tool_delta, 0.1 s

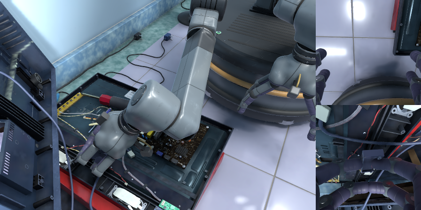R -161 545 391, -60 79 14, -26 -3 -97, 13, tips 22 -17 155, 22 15 156, -22 7 154, -22 -7 154. L 319 463 455, 0 100 0, -86 0 51, 151, tips 22 88 176, 22 -88 176, -22 -88 176, -22 88 176. Camera 666, 1 69 73, 100 -2 0

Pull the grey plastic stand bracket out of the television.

R520494470498500501487t500509495i499484489m500487492r500513492 L500500500
